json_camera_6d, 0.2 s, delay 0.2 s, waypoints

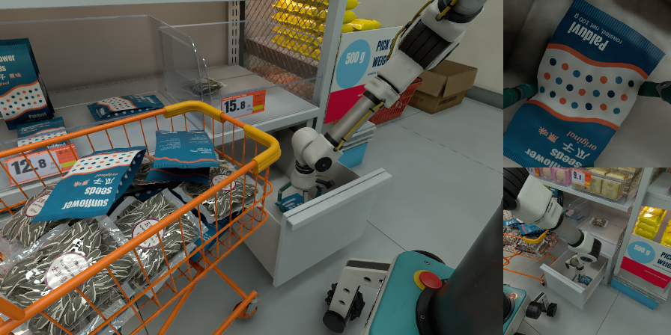R 165 163 1035, 2 79 61, -84 34 -42, 116, tips 0 -66 199, 55 32 200, -54 32 200. Base. Camera 835, 5 -81 -58
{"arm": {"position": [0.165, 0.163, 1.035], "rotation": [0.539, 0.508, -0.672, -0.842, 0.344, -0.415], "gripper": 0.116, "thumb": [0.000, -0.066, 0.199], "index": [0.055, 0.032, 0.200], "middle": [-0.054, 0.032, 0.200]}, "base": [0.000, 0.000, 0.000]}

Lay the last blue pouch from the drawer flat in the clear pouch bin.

{"arm": {"position": [0.163, 0.138, 1.014], "rotation": [0.539, 0.508, -0.672, -0.842, 0.344, -0.415], "gripper": 0.099, "thumb": [0.000, -0.060, 0.199], "index": [0.051, 0.029, 0.200], "middle": [-0.049, 0.028, 0.200]}, "base": [0.000, 0.000, -0.001]}
